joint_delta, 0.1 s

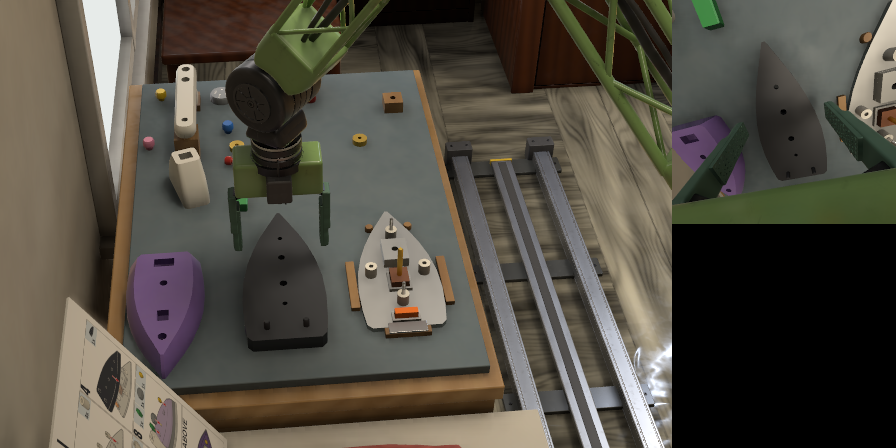R joints -11 37 109 0 34 53, 792 148 73, 0 0 -100, -66 -75 0, 104. Torso joints 586. Base. Camera -36 906 1054, 53 -55 -65, -72 -69 0

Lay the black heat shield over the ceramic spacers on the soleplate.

R500505501500494500500
